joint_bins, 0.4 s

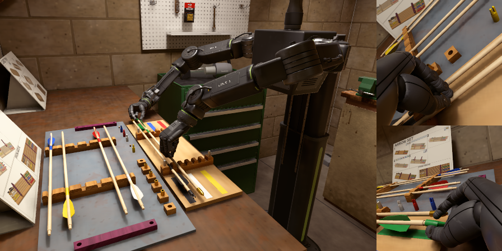R joints 72 52 -116 62 42 43 103, 606 -277 40, 14 89 -44, 97 -3 26, 5, tips 13 27 104, 13 52 105, 5 38 59, -8 33 52, -19 34 47. L joints 94 29 -119 90 52 -51 83, 609 116 48, 1 0 -100, -100 -1 -1, 0, tips 12 -33 105, 21 -39 104, 5 -40 103, -8 -35 51, -18 -34 46. Torso joints 783. Base. Camera 883 832 445, -40 -84 -36, -91 42 1

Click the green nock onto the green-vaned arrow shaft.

132 131 125 124 124 133 135 17 127 128 129 128 128 128 128 128 130 128 128 129 129 128 129 128 128 128 128 128 128 128 1 128 128 128 128 128 128 128 128 128 128 128 128 128 128 128 128 128 128 128
